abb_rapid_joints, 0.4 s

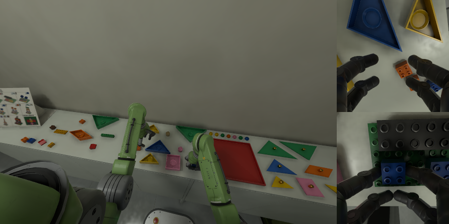R joints -19 -39 81 65 129 136 -124, 398 -85 25, 0 0 -100, 4 -100 0, 30, tips 18 -22 146, 18 24 146, -18 8 142, -18 -7 142. L joints 5 -28 92 48 59 -148 35, 464 233 98, 0 1 -100, -94 34 0, 40, tips 18 28 147, 18 -28 147, -18 -28 146, -18 28 147. Torso joints 728. Base. Camera 113 16 719, 71 13 -70, 18 -98 0
T_ROB_R: MoveAbsJ [-19.4,-39.0,81.1,64.7,128.7,136.3,-124.0], vmax, fine, tool0;
T_ROB_R: g_MoveTo 30.4;
T_ROB_R: Set_thumb [18.1,-22.2,146.0];
T_ROB_R: Set_index [18.4,24.2,146.5];
T_ROB_R: Set_middle [-18.4,7.8,141.9];
T_ROB_R: Set_ring [-18.4,-7.4,141.7];
T_ROB_L: MoveAbsJ [4.9,-27.8,92.1,48.4,59.3,-147.6,34.8], vmax, fine, tool0;
T_ROB_L: g_MoveTo 40.5;
T_ROB_L: Set_thumb [18.0,28.3,146.8];
T_ROB_L: Set_index [18.4,-28.2,146.5];
T_ROB_L: Set_middle [-18.4,-28.0,146.4];
T_ROB_L: Set_ring [-18.4,27.8,146.7];
Set_torso [728.1];
Set_base [0.0,0.0,0.0];

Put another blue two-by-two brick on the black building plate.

T_ROB_R: MoveAbsJ [-19.2,-39.5,82.6,64.3,127.9,137.6,-125.2], vmax, fine, tool0;
T_ROB_R: g_MoveTo 48.5;
T_ROB_R: Set_thumb [18.1,-29.7,146.0];
T_ROB_R: Set_index [18.4,34.5,146.4];
T_ROB_R: Set_middle [-18.4,27.2,146.0];
T_ROB_R: Set_ring [-18.4,-26.9,145.8];
T_ROB_L: MoveAbsJ [-9.8,-18.2,82.7,46.3,56.6,-143.6,21.6], vmax, fine, tool0;
T_ROB_L: g_MoveTo 42.2;
T_ROB_L: Set_thumb [18.0,28.9,147.0];
T_ROB_L: Set_index [18.4,-29.4,146.8];
T_ROB_L: Set_middle [-18.4,-29.2,146.7];
T_ROB_L: Set_ring [-18.4,29.3,146.9];
Set_base [-0.1,-0.1,0.0];
